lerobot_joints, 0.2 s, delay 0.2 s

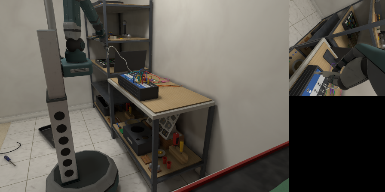R joints -48 -3 137 7 -43, 347 302 1130, 40 -17 -90, 15 98 -11, 1, tips 16 36 124, 16 58 125, 6 45 63. Torso joints 736. Base. Camera -73 -1338 1339, 40 85 -35, 91 -42 0
{"j1.pos": -48.1, "j2.pos": -2.5, "j3.pos": 137.3, "j4.pos": 7.1, "j5.pos": -42.7, "grip.pos": 1, "thumb_x.pos": 15.9, "thumb_y.pos": 35.6, "thumb_z.pos": 123.8, "index_x.pos": 15.8, "index_y.pos": 57.9, "index_z.pos": 125.3, "middle_x.pos": 6.4, "middle_y.pos": 44.9, "middle_z.pos": 62.7, "t1.pos": 735.8, "forward.pos": 0.0, "left.pos": 0.0, "turn_left.pos": 0.0}

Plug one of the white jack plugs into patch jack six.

{"j1.pos": -49.2, "j2.pos": -11.1, "j3.pos": 124.4, "j4.pos": 35.6, "j5.pos": -42.4, "grip.pos": 0, "thumb_x.pos": 18.6, "thumb_y.pos": 57.5, "thumb_z.pos": 114.9, "index_x.pos": 19.6, "index_y.pos": 35.3, "index_z.pos": 115.6, "middle_x.pos": 6.4, "middle_y.pos": 44.9, "middle_z.pos": 62.6, "t1.pos": 735.8, "forward.pos": 0.0, "left.pos": 0.0, "turn_left.pos": 0.0}
